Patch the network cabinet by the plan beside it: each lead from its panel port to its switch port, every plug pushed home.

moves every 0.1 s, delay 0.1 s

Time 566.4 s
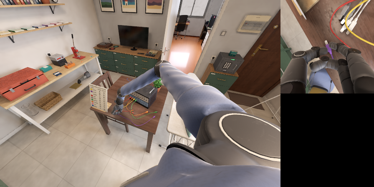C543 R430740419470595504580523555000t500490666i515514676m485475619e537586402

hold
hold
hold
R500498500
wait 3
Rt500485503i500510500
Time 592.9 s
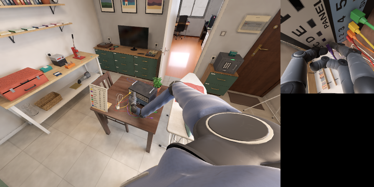C543 R471708468481512597447582480000t500491665i515516677m485475619e566618389

hold
hold
hold
Rt500489501i500507500
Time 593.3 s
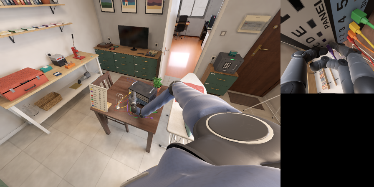C543 R472708468481512597447582480000t500491664i515516677m485475619e566618389

Rt500484504i500510500
Rt500485503i500511500
Rt500484504i500510501
Rt500484504i500501501
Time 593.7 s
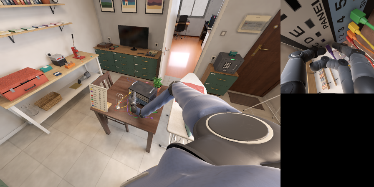C543 R471709468481512598447583480000t500484664i515526677m485475619e566618389

Rt500483504i500497501
Rt500483504i500495500
Rt500482504
Rt500481504i500498500
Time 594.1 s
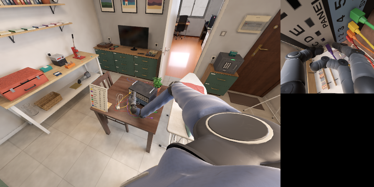C543 R471709468482511598447583481000t500477665i515523678m485475619e565619389

Rt500481504
Rt500480504
Rt500480504
R506495503t500480503
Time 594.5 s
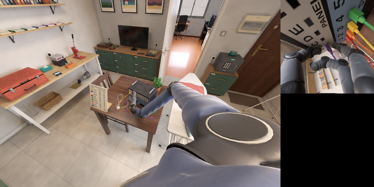C543 R471709467482511598448583481005t500471666i515522678m485475619e564619389

R511494494499499499500t500480503
R516493485499499493500e524499496
R513494481500498477500t500487502
R506496482501496461500t500499501
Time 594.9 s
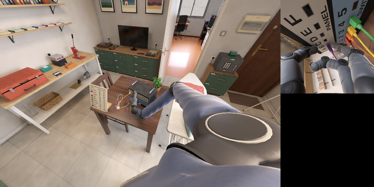C543 R475708462483514598462590481020t500455668i515522678m485475619e569619388

R495496483502494452500t500510499
R491498483502494449500e479476515
R488498483501493449500e475473516
R487498485500493449500e476471515
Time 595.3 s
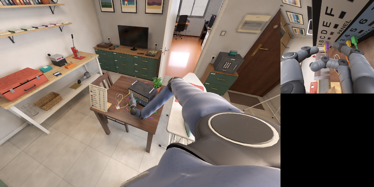C543 R473708456486522597532593484011t500465668i515522678m485475619e560609394

R488498486500492451500e482472513
R488497486499491453500e489472511
R488498486498490453500e503480507
R487498486497489451500e517493501
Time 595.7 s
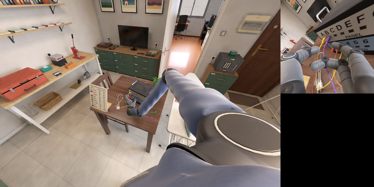C543 R468709451491529595586550493010t500465667i515522678m485475619e551595400

R487501489496488450500e527507496
R487502494496487451500e529515492
R491505499495487458500e528519491
R495505503495488465500e522514493
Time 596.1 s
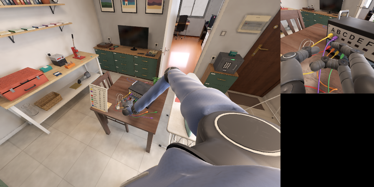C543 R463711449497537593598483510010t500465667i515522678m485475619e557598398

R498504506496489469500e514507496
R498502503497492479500e506504498
R499500501498497491500
hold
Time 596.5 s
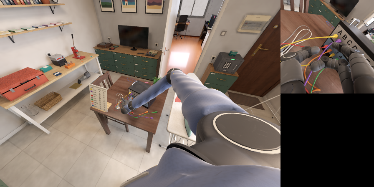C543 R463712451499540591586454521010t500465667i515522678m485475619e560598398

R500499498499500500500
hold
hold
hold
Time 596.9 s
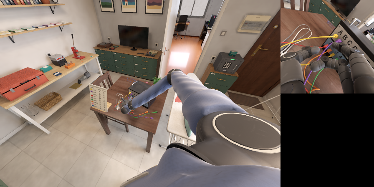C543 R463713451499541591586454521010t500465667i515522678m485475619e560599398

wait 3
R500499499
hold
hold
R499498499
hold
Rt500505501i500513501m500503510
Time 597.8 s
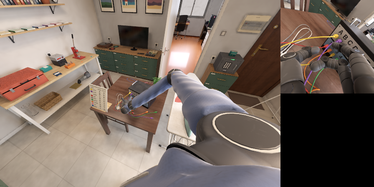C543 R462713451499541591586454521010t500465667i515522678m485475619e560599398

Rm500507513
Rt500505501i500513501m500507513
Rt500502501i500513500m500508513
Ri500513499m500509512
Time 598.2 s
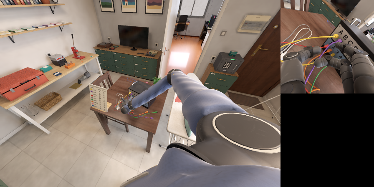C543 R463713451499541591586454521016t500471669i515537679m485482634e560599398

Rm500510512
Rm500511511
Ri500502500m500512511
Rt500501499m500512510
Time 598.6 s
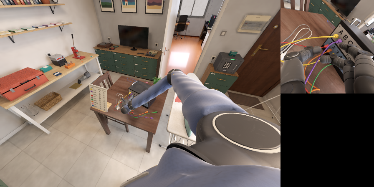C543 R463713451499541591586454521027t500471669i515546678m485494648e560599398

Rm500513510
Rt500501499m500514509
Rt500501499m500514508
Rt500501499m500515508
